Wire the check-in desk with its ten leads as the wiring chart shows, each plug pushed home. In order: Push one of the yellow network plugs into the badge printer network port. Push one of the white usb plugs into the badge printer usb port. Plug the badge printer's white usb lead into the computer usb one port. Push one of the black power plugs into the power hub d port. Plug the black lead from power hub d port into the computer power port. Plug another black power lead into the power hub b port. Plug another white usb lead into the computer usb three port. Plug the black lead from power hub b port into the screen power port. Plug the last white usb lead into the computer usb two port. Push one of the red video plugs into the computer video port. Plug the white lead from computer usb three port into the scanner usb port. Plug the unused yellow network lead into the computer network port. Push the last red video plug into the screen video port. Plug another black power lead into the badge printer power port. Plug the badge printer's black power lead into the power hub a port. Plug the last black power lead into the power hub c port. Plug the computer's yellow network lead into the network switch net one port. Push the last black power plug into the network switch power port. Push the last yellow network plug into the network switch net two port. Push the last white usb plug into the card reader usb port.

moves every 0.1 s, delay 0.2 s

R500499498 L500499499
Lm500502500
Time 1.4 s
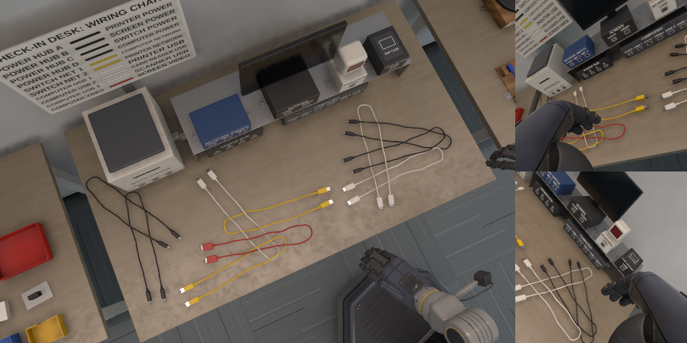C579 R645723289500600500431500573096t515488623i521606624m504606625r487607622l472604602e715725248 L578739237500600500569500427096t515512623i521394624m504394625r487393622l472396602e603738159

L500500498i498500500m500519499r500511501l500502501
L500500498i496500500m500544485r500542494l502524507
Li495500500m501554462r502563467l506554496
Lm502540457r503550448l507560468
Li498500500m502517470l505537455
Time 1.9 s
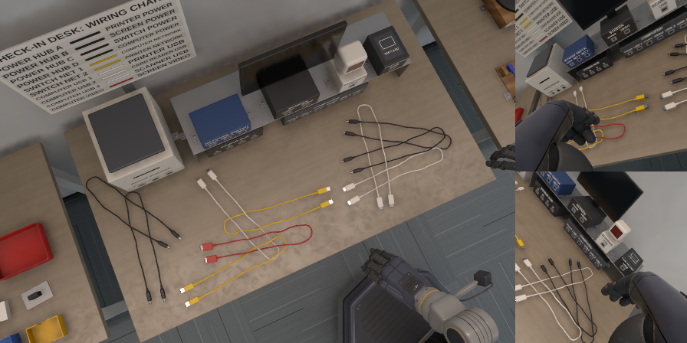C579 R645723289500600500431500573096t515488623i521606624m504606625r487607622l472604602e715725248 L578739237500600500569500427080t515512623i517394624m504440608r488439612l474425609e603738159

Lm501504488l501510466
Lm500501494l500500486
Lm500500495r500499495l500499494
Rm500498500
Ri498500500m500481499r500489501l500498501 Lr500500498
